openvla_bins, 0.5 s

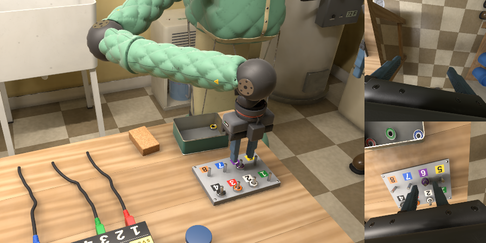R 145 80 916, -4 81 59, 92 -20 33, 34. L 494 -129 951, -4 81 59, 97 -12 23, 110. Camera 655, 4 -81 -59

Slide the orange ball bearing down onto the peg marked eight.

117 158 84 128 128 128 78 128 129 128 128 128 128 255
